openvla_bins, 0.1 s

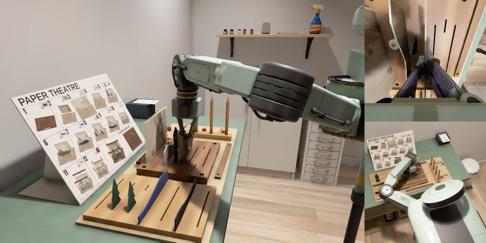R 15 70 880, 0 95 31, 96 8 -26, 2. Base. Camera 1229, 0 -95 -31

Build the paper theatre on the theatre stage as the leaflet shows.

128 131 129 128 128 128 0 128 128 128
